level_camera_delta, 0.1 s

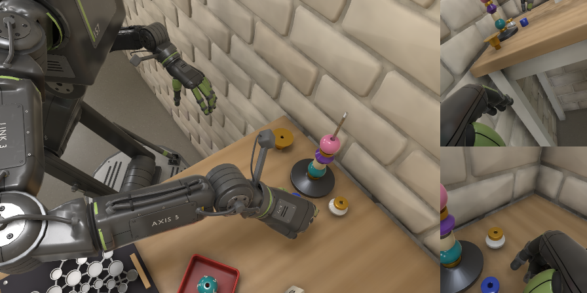R 159 599 264, 23 87 44, 88 0 -47, 28, tips 15 17 124, 15 76 126, 6 43 75, -10 40 66, -21 39 59. L -79 690 618, 13 95 -30, -82 27 50, 96, tips 15 12 123, 21 -106 124, 4 -106 125, -13 -107 122, -28 -104 102. Base. Camera 1553, 1 83 56, 100 -1 0

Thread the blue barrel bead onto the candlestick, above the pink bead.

R499504499500500500500t500501500i500500500m500501499r500500500l500500500 L500500500 B500500500
